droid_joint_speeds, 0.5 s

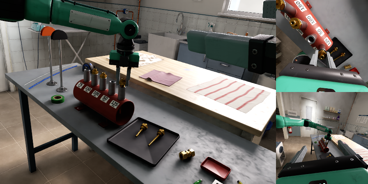R joints 37 25 -14 128 -88 65 -36, 480 -51 1282, 15 99 -7, 94 -12 33, 110. L joints 87 53 -95 72 90 -82 72, 683 461 994, 0 0 -100, 80 -60 0, 27. Torso joints 714. Camera 247 -172 1291, 58 71 -40, 80 -60 11

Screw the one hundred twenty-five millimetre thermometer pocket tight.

[-0.01, 0.00, 0.00, 0.00, 0.00, 0.00, -0.01, 0.00, -0.03, 0.00, 0.03, -0.02, 0.00, -0.01, -2.25, 1.00, 0.005]
